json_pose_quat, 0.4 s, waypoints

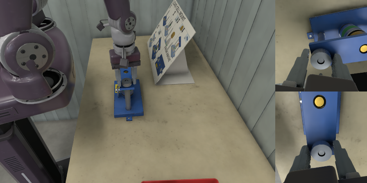R 314 -93 166, -1 0 -100, 99 -14 -1, 44. L 360 63 167, 0 0 -100, -61 -79 0, 44. Base. Camera 158 -638 618, 25 70 -67, 93 -36 -2
{"right": {"position": [0.314, -0.093, 0.166], "rotation": [0.001, -0.754, -0.657, 0.003], "gripper": 0.044}, "left": {"position": [0.360, 0.063, 0.167], "rotation": [0.001, -0.946, 0.323, 0.000], "gripper": 0.044}, "base": [0.000, 0.000, 0.000]}

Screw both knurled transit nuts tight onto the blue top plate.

{"right": {"position": [0.313, -0.093, 0.166], "rotation": [0.004, -0.378, -0.926, 0.003]}, "left": {"rotation": [0.001, -0.991, -0.135, 0.002]}}
